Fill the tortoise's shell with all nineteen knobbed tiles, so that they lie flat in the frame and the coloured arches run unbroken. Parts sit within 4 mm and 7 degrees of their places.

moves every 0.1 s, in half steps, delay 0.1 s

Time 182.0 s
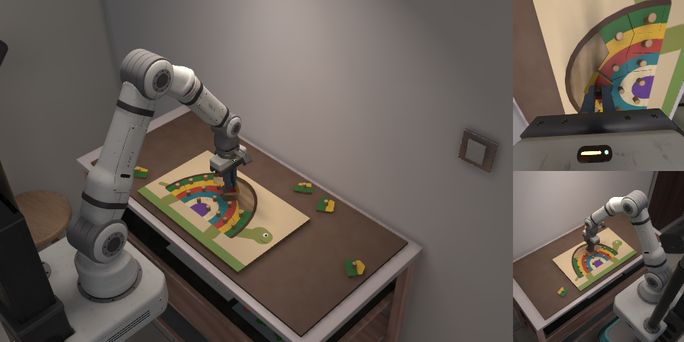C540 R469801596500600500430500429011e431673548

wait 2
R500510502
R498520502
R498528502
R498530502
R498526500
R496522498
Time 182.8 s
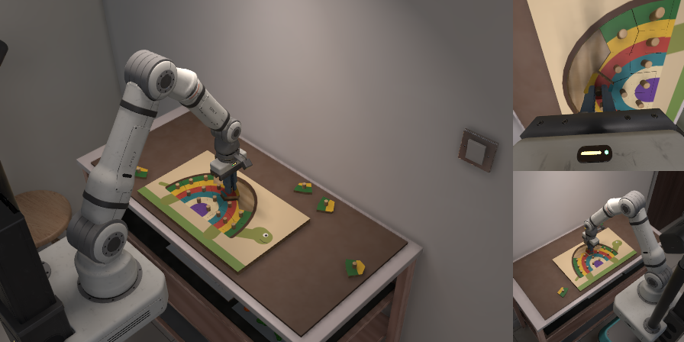C540 R469806597500600500430500429011e433675551

R496514498
R498508498
hold
hold
R500502500500500498510
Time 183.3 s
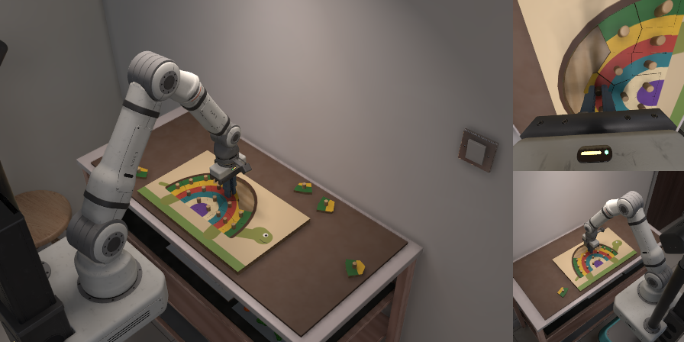C540 R468809597499600500430500429011e434677552

hold
hold
hold
hold
hold
R500496500
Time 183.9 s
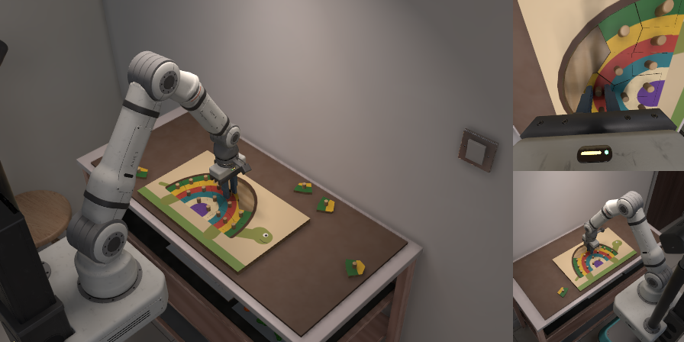C540 R468810597500600500430500429021e434677553

R500490500
R504476500500498500500
R508458499500496500500
R526454495500484500505
R547466492500468500500
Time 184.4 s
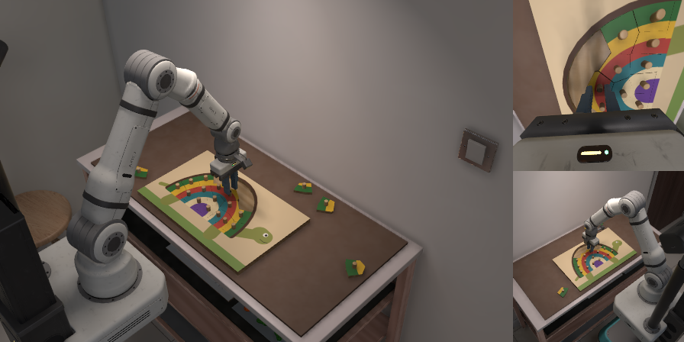C540 R469804597500600500432500427021e433675550

R575482489500450500500
R595494485500438500500
R607498483500430500500
R611500483498426500500
R613500483498424500500
